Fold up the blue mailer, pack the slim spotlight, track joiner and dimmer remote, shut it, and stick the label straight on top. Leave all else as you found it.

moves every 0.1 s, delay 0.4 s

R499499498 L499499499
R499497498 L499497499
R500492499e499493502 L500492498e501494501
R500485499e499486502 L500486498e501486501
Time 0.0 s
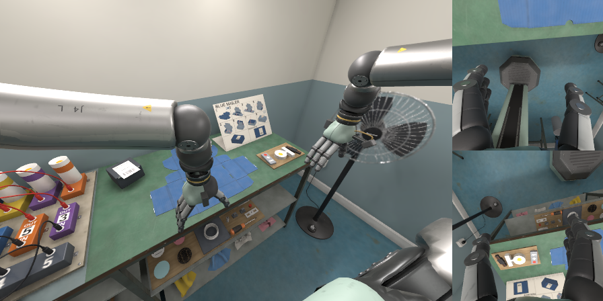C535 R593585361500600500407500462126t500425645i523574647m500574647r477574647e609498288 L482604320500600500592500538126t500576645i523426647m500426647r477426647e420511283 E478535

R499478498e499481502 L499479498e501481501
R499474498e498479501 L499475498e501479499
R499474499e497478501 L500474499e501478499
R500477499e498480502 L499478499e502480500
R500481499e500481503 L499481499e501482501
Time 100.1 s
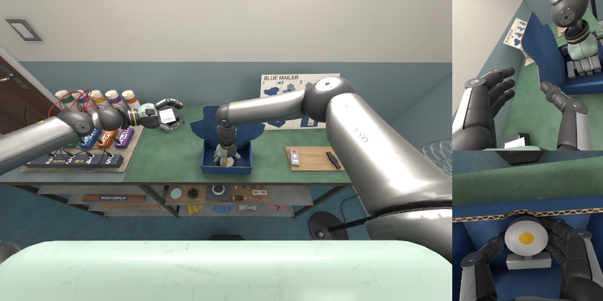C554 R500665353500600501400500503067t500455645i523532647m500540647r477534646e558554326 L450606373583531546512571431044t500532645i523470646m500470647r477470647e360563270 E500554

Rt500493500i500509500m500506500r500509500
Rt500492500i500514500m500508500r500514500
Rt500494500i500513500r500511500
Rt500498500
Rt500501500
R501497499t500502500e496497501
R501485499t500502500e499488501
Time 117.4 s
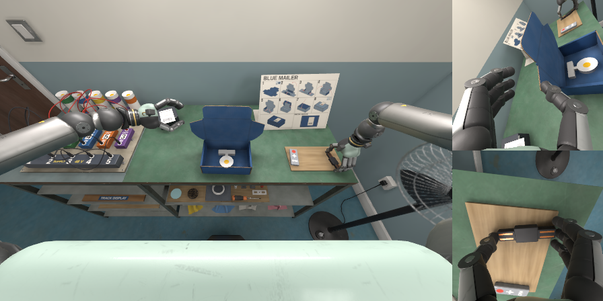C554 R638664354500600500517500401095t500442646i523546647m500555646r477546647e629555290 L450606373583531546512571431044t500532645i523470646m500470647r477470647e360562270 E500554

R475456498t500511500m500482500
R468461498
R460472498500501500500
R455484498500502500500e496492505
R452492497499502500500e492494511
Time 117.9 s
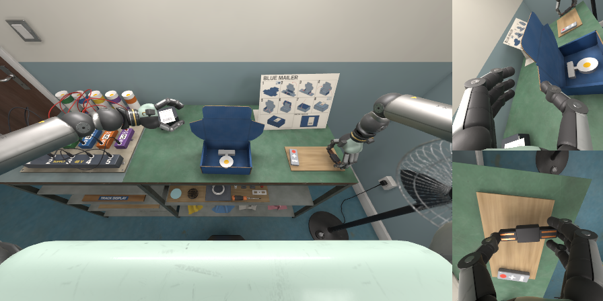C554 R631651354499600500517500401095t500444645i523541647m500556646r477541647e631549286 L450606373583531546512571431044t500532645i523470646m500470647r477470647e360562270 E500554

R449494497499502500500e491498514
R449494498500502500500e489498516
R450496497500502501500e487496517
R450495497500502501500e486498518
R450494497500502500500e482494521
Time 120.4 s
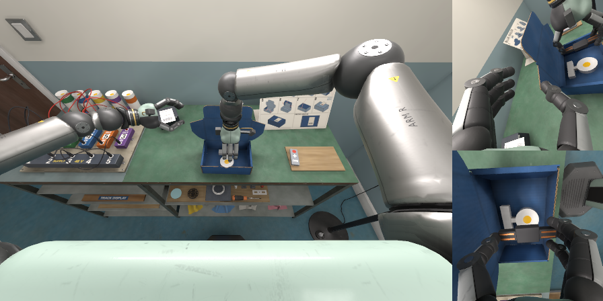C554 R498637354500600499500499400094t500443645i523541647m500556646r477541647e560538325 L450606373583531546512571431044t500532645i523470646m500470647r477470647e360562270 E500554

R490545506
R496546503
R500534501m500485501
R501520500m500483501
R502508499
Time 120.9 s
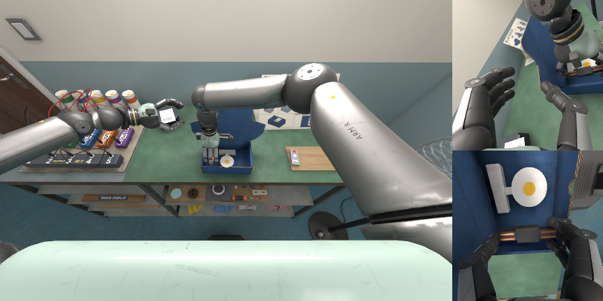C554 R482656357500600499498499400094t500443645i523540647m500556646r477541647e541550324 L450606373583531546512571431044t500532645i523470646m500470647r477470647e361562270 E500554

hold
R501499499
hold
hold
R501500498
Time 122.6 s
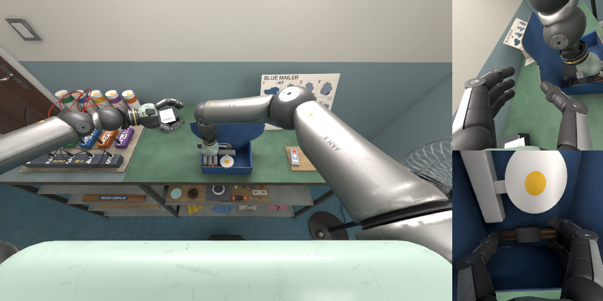C554 R482665357499600500498500400101t500440645i523543647m500559646r477543647e538558323 L450606373583531546512571431044t500532645i523470646m500470647r477470647e360562270 E500554

hold
Ri500498501
R501496499
R501484498m500501500
R501471498i500499500m500497500
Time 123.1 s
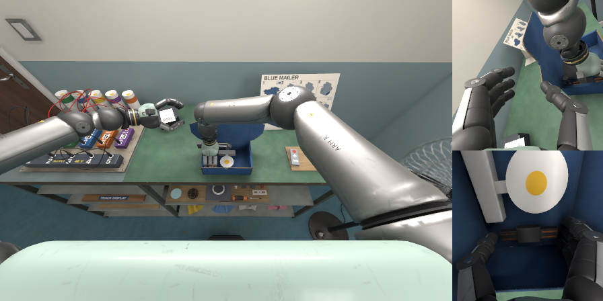C554 R482665357499600500498500400112t500438645i523562646m500569647r477561647e538558323 L450606373583531546512571431044t500532645i523470646m500470647r477470647e360562270 E500554

R502465499
R502465498
R503468496m500497500
R504471493m500497499
R504472492m500497499
R508473492
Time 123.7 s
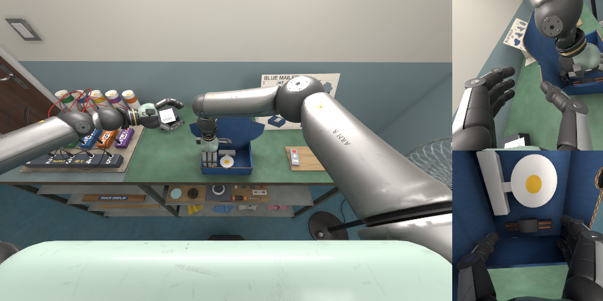C554 R482653357499600500498500400110t500438645i523561647m500566647r477561647e542549324 L450606373583531546512571431044t500532645i523470646m500470647r477470647e360562270 E500554

R524482492t500498500i500502500m500501500r500503500e519478500
R542491492499501499500t500494500i500506500m500505500r500506500e534480500
R551496494t500492500i500509500m500508500r500508500
R553500496500502500500t500493500r500507500
R552500498500503500500
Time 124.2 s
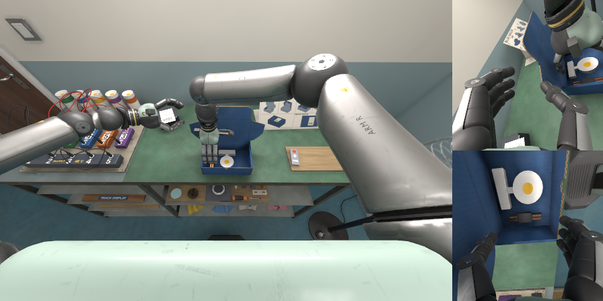C554 R487638354499600500498500400107t500437645i523561647m500562646r477561647e550539325 L450606373583531546512571431044t500532645i523470646m500470647r477470647e361562270 E500554

R551500498
R551500498500502500500
R551501498500502500500
R552501499500502500500e538496487
R551500499499502500500
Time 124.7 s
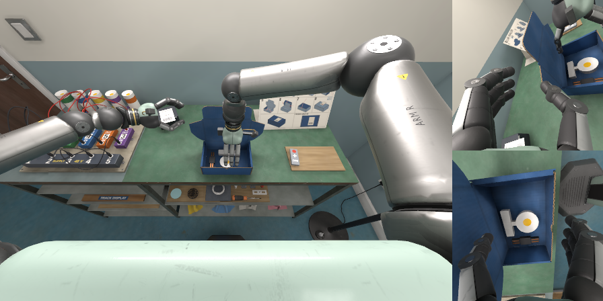C554 R514637352500600500494500400123t500429645i523570647m500570646r477571647e575535323 L450606373583531546512571431044t500532645i523470646m500470647r477470647e360562270 E500554

R552500499500502499500
R551502499500502499500
R551502502500503500500
R551504505
R551506508500502500500
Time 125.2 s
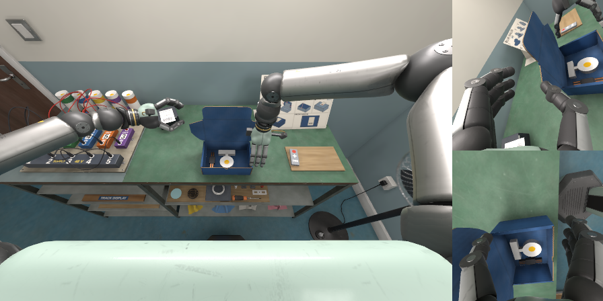C554 R539638352499600500491500400124t500428645i523570647m500570646r477571647e597534315 L450606373583531546512571431044t500532645i523470646m500470647r477470647e360562270 E500554

R548507511500502499500
R547510513500502499500
R545515513500502500500
R541525510500502500500
R533530508
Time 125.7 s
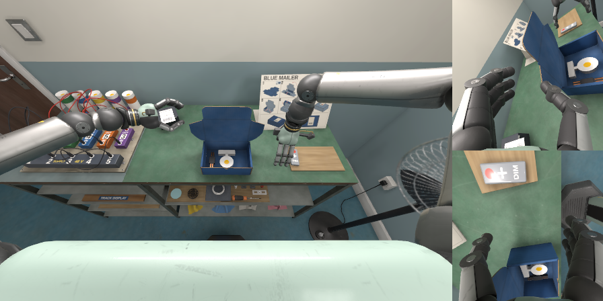C554 R566640355500600500487500401124t500428645i523570647m500570646r477571647e612536306 L450606373583531546512571431044t500532645i523470646m500470647r477470647e360562270 E500554

R520520504
R506506501
hold
hold
hold
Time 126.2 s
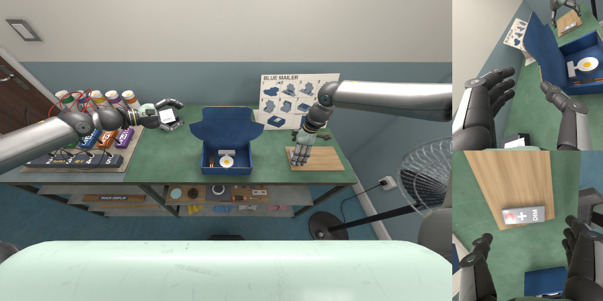C554 R587652361500600499484499401124t500428645i523570647m500570646r477571647e616543303 L450606373583531546512571431044t500532645i523470646m500470647r477470647e360562270 E500554

R502510499501500500500
R503520499
R503524499
R501522500t500503500i500498500m500498500r500499500
R501515499t500506500i500495500m500494500r500496500
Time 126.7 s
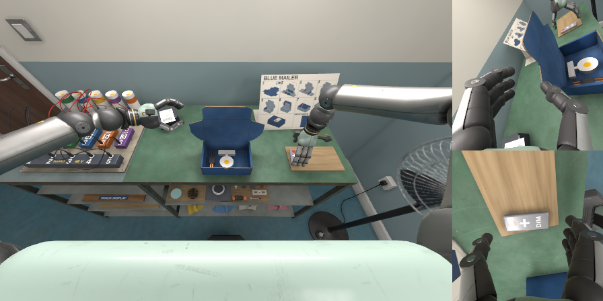C554 R588653361500600500484500401124t500428645i523570647m500570646r477571647e616544304 L450606373583531546512571431044t500532645i523470646m500470647r477470647e360562270 E500554

R500507498t500509500i500492500m500491500r500492500
R500502499t500510500i500490500m500490500r500490500
Rt500509500i500490500m500490500r500490499
Rt500507500i500489500m500489500r500490499
Rt500506500i500489500m500489500r500490500
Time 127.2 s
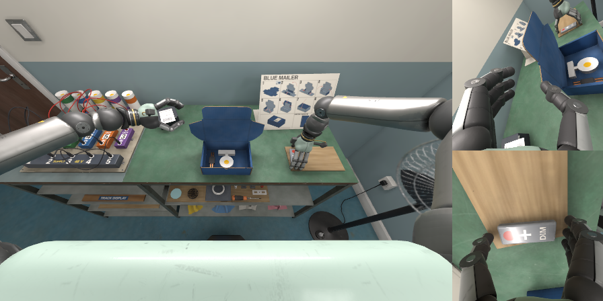C554 R589664361500600500484500401113t500434645i523565647m500564647r477566647e615550305 L450606373583531546512571431044t500532645i523470646m500470647r477470647e360562270 E500554

Rt500497500i500488500m500501500r500489500
Ri500499500m500499500r500499500
Rt500504501m500497500
Rt500511502i500500501m500494501r500500501
Rt500514502i500497501m500494501r500498501
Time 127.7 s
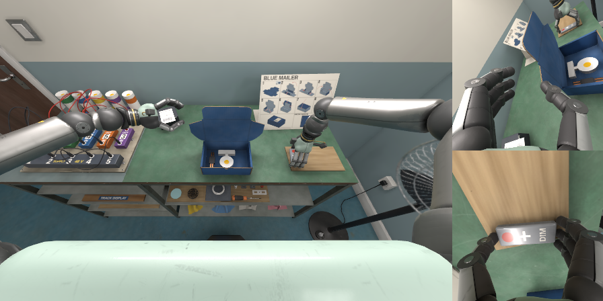C554 R589664361500600500484500401096t500440645i523554646m500554646r477553647e615550305 L450606373583531546512571431044t500532645i523470646m500470647r477470647e360562270 E500554

Ri500496501
R500497498t500513501i500491500m500489500r500493500
R497480498 L502499500
R492461498 L504499500499500500500
R485455495500499500500r500496500 L504499500
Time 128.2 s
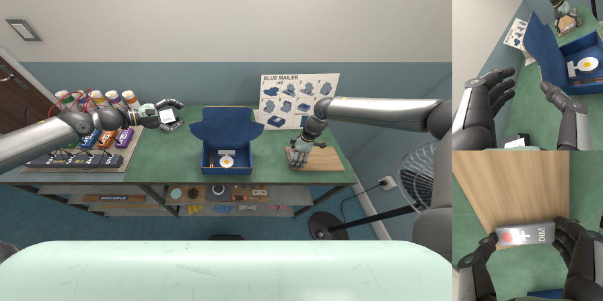C554 R589664361500600500484500401096t500441646i523554647m500554647r477552647e615550305 L450606373583531546512571431044t500532645i523470646m500470647r477470647e360562270 E500554

R478460492 L504500500500499500500
R468470489500498500500 L504500501499499500500
R460480487500497500500 L504500501
R456487486500496500500 L504500502
R455490485500496500500 L504500501
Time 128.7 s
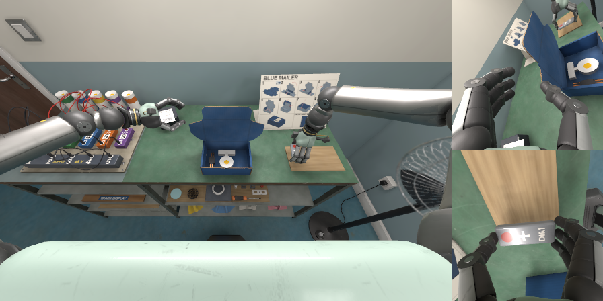C554 R582647359500600500485500401095t500440645i523552647m500553646r477549647e617541303 L451606373583531546512570430044t500532645i523470646m500470647r477470647e360562271 E500554

R455492487500497500500e478494516 L504500500499499499500
R453493490499497500500 L505500500
R453495494499496500500 L505500501
R453497497500497500500 L504499501
R452498499500497501500 L504499501499500500500
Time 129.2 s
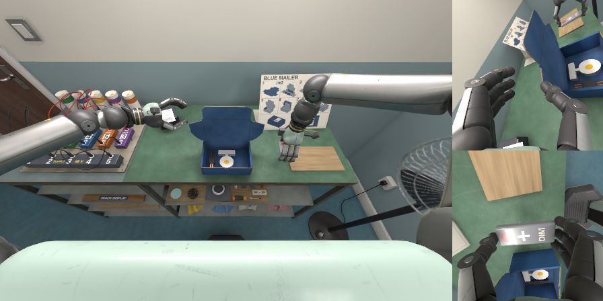C554 R559639353500600501491501400095t500440645i523552647m500553646r477549647e609538308 L453607375583531546513569429044t500532645i523470646m500470647r477470647e361563273 E500554

R452500500500497501500 L505499500
R455506501500497501500e459504517 L505500500499499500500
R459514503500497500500 L505500500
R469527505 L505500501
R481538507 L505500501499500500500
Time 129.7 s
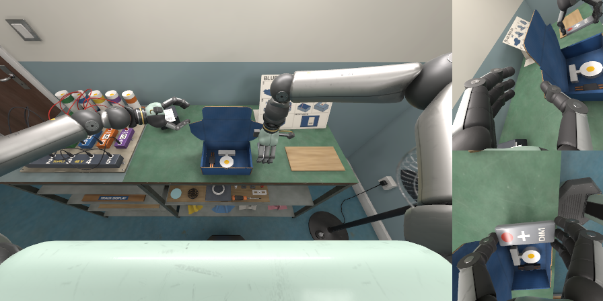C554 R533638352500600500497500400095t500440645i523552647m500553646r477549647e592538318 L456607376583532546514568428044t500532645i523470646m500470647r477470647e362564275 E500554

R491544506 L506500501
R497543503 L506499501
R500534500
R501520499
R501508499
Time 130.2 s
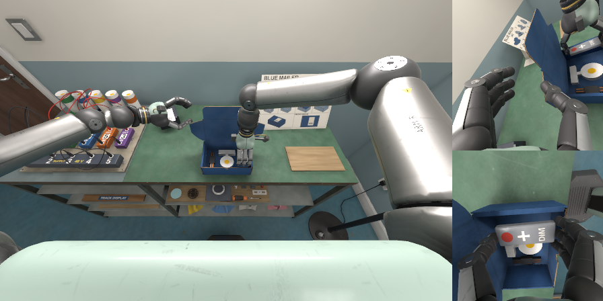C554 R518654355501600500500500400095t500440645i523552647m500553646r477549647e575548324 L458607377583532546515567427044t500532645i523470646m500470647r477470647e364564276 E500554

hold
hold
hold
hold
hold
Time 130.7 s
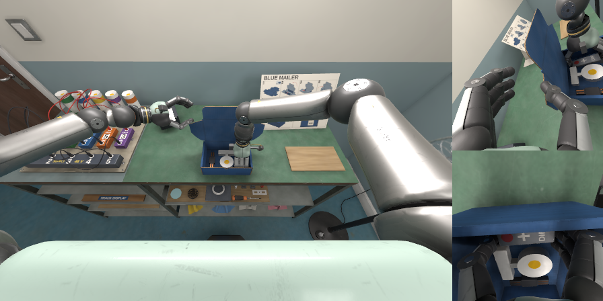C554 R517665355500600500500500400095t500440645i523552647m500553646r477549647e573555325 L459607377583532546515567427044t500532645i523470646m500470647r477470647e364565277 E500554

R503499498
hold
R502499499
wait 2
Rt500510501i500495500m500493500r500498500
Rt500503500i500498500m500498500r500499500
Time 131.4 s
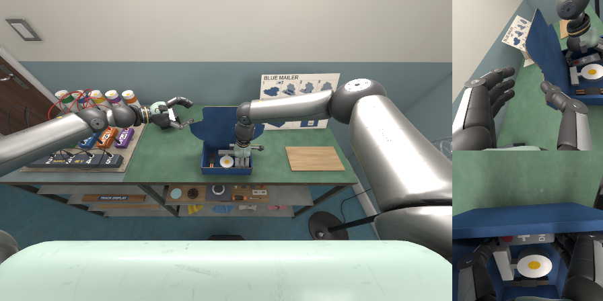C554 R518665355500600500500500400095t500440645i523553647m500553646r477549647e573554325 L459607377583532546515567427044t500532645i523470646m500470647r477470647e364565277 E500554

Rt500499500i500501500m500501500r500501500
hold
Rt500499500i500501500m500501500r500501500
Ri500501500m500501500r500502500
Rt500497500i500503500m500503500r500504500
Rt500495500i500507500m500508500r500509500
Rt500497500m500508500r500509500
Rt500501500m500507500
Rm500505500
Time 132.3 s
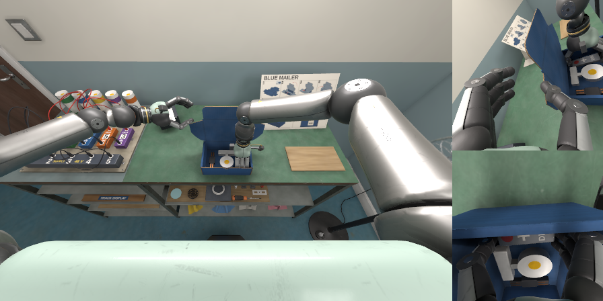C554 R518665355500600500500500400099t500438645i523554647m500555646r477551647e573554324 L459607377583532546515567427044t500532645i523470646m500470647r477470647e364565277 E500554

Rm500504499
R501500499t500501500 L505500499
R501503499m500502499 L520504500
R501506498m500501500 L537509501501500500500
R501506498 L546509501502500500500e518511526
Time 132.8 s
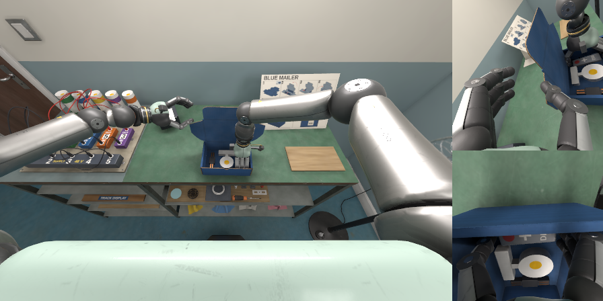C554 R518665355500600500500500400108t500437645i523561647m500563647r477560647e573554324 L459607377583532546515567427044t500532645i523470646m500470647r477470647e364565277 E500554

Rm500499500 L544507501502500501500
Rt500501500 L531505504506503505500
Rm500498500 L516506507511505508500
Rr500501500 L506504508513507509500
L504502506512507510500
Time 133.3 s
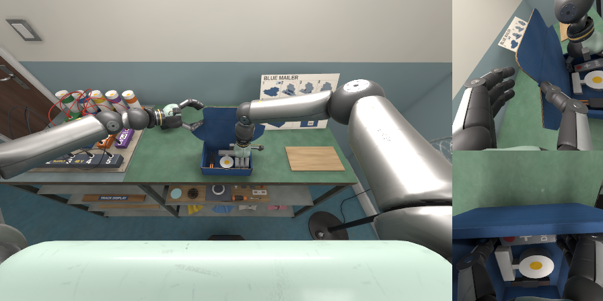C554 R518666356500600500500500400109t500437645i523561647m500564647r477561647e573555325 L474611378583531546514568428044t500532645i523470646m500470647r477470647e370569286 E500554

Rm500499500 L504500504512508510500
Rm500498500 L504499504513508510500
L505499503513508510500i500502500
L504499503514508510500
L504500502515508509500i500504500
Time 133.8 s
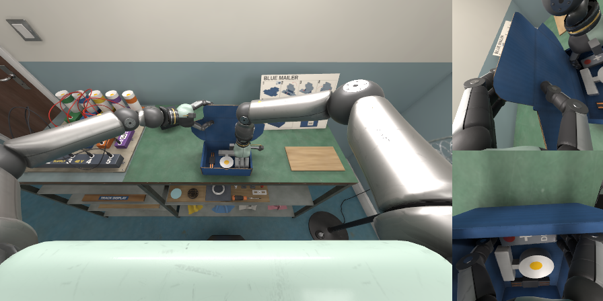C554 R518665356500600500500500400108t500437645i523561646m500562647r477561647e573555325 L481613381583535543496582442044t500532645i523469646m500470647r477470647e374568293 E500554

Rt500502500i500501500 L504501502515508509500t500497500i500502500m500501500r500502500
Rt500502501 L504502502515508509500t500494499i500504499m500503499r500503499
R501505498501499500500 L504502503515509509500t500491498i500506499m500505499r500505499
L504503502515509509500
Rr500502500 L503503501515509509500t500495499i500505499m500501500r500501500e505492507
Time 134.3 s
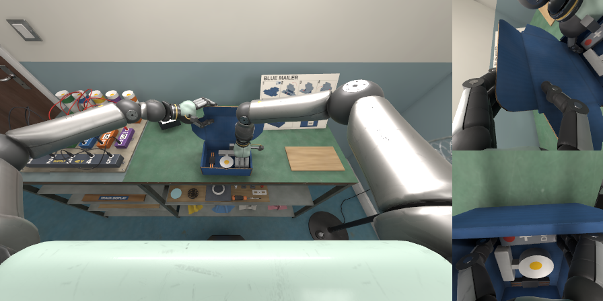C554 R518665356500600500499500400107t500437645i523561646m500561646r477561647e573555325 L483613382583540539472590468045t500533645i523466647m500470647r477470647e376565296 E500554

L504504500516509509500t500499500i500504499m500499500r500499500
Rt500502500 L504507499515509508500t500502501i500503500m500498501
L503515498510507506500t500503501i500502500r500498500
L503521497505505504500t500505501m500498500
Ri500500501 L503518497t500507502i500502500r500498501
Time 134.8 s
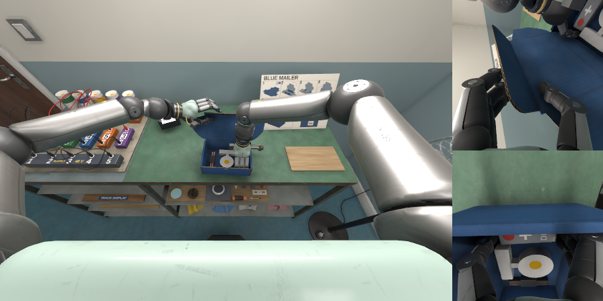C554 R518666356500600500499500400106t500437645i523561646m500561646r477560647e573555325 L484615383583543536455589496035t500527643i523467646m500474646r477474646e379562299 E500554

Rm500499501 L501508497501500501500m500499500
Rt500503501r500503500 L492493492503498499500t500508502i500502500m500498500r500498500
L483483487506497499500t500509502m500497500r500497500
Ri500499500 L480483487509498502500t500508501i500503500m500496500r500496500
Rt500502501m500499500r500501500 L483488488511500505500
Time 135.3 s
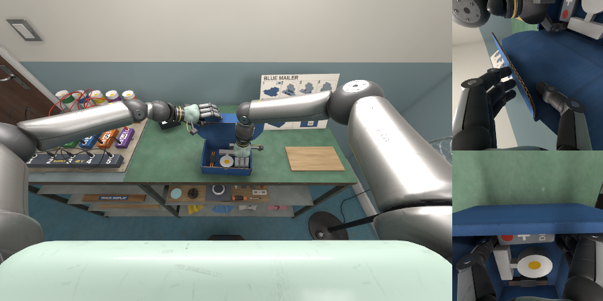C554 R518666356500600500499500400106t500437645i523562647m500561646r477561647e573555325 L485620382583544534450586508035t500524643i523465646m500471646r477472646e380564300 E500554

L484492489512501508500t500505500i500504500
Ri500499500 L483493487511502509500t500502500i500504499
L482494486511502508500i500505499e487488483
R502503497r500501499 L482495487511502508500i500507499e488489483
R502487497 L484495491510502510500i500507499e491493486
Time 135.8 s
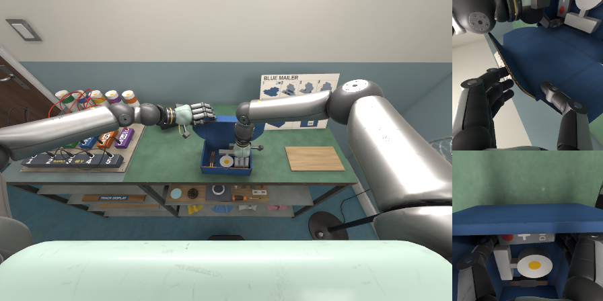C554 R518665356500600500500500400106t500437645i523562647m500561647r477562647e573555325 L476614377580542542447583519048t500534645i523464647m500468646r477468647e370560289 E500554

R502469498i500499500r500501499 L487495493510503512500e495493492
R502457500t500500499 L488496493509504512500i500499500
R504456497501500501500t500500499i500499500m500499500r500499500 L488497493509504512500
R511464491504503503500t500503499i500495500m500495500r500495500e527476492 L488497495509503512500m500503500
R520471487508506505500t500507500i500492500m500492500r500491500 L489496497509504512500m500501500
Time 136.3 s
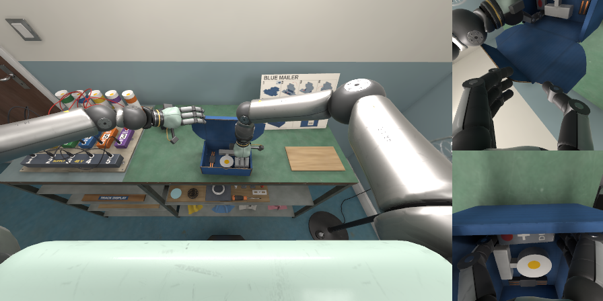C554 R518659355500600500500500400104t500439646i523561647m500561647r477560647e575551324 L466610371574548548434565538052t500535645i523470646m500465647r477467647e364555280 E500554

R526475487509507507500t500510500i500490500m500489500r500489500 L491497498508504512500
R527476493507508509500t500509500i500489500m500489500r500489500 L494498499508504512500
R527477499505509510500t500507500i500489500m500489500r500489500 L494499501507505513500
R527477503504510509500t500506500i500488500m500489500r500488500 L493500502505506513500
R528477504504511509500t500506500i500488500m500488500r500488500 L493500503504506513500
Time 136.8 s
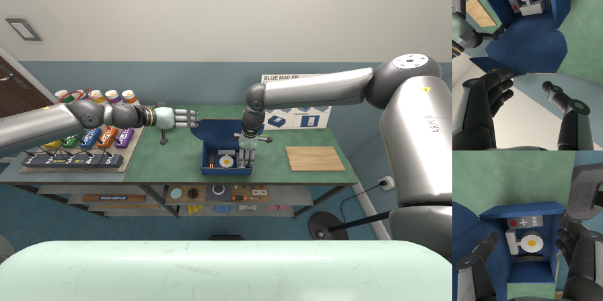C554 R525641351494599511493510401091t500444645i523553647m500553647r477553646e592540318 L459609369566555551425541552050t500535645i523468646m500467646r477467647e362552276 E500554

R526477505504510510500t500508500i500490500m500490500r500495500 L495501503504506513500
R519477506503511511500t500509500i500495500m500495500r500495500 L496500504504506513500
R511476507503512511500t500509500i500496500m500497500r500496500 L496501504504506513500
R506476508504512511500t500510500i500498500m500498500 L495501505504506513500
R505475509504512511500t500502500i500497500m500497500r500498500 L495502505503506513500e508488513
